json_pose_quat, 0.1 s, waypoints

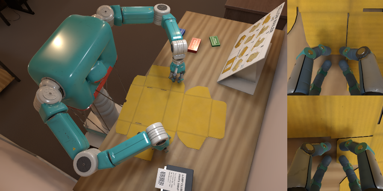R 533 -230 19, -1 18 -98, 65 75 13, 24, tips 0 -19 124, 19 0 123, 0 19 124, -19 0 123. L 498 158 17, 2 -17 -99, -64 -76 12, 25, tips 0 19 123, 19 0 123, 0 -19 123, -19 0 123. Base. Camera 665 -523 939, -28 47 -83, 93 35 -12
{"right": {"position": [0.533, -0.230, 0.019], "rotation": [0.035, -0.343, -0.935, -0.082], "gripper": 0.024, "thumb": [0.000, -0.019, 0.124], "index": [0.019, 0.000, 0.123], "middle": [0.000, 0.019, 0.124], "ring": [-0.019, 0.000, 0.123]}, "left": {"position": [0.498, 0.158, 0.017], "rotation": [0.077, 0.936, -0.340, 0.038], "gripper": 0.025, "thumb": [0.000, 0.019, 0.123], "index": [0.019, 0.000, 0.123], "middle": [0.000, -0.019, 0.123], "ring": [-0.019, 0.000, 0.123]}, "base": [0.000, 0.000, 0.000]}

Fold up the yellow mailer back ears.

{"right": {"position": [0.533, -0.230, 0.006], "index": [0.020, 0.000, 0.123], "middle": [0.000, 0.020, 0.124]}, "left": {"position": [0.498, 0.158, 0.005], "gripper": 0.024}}
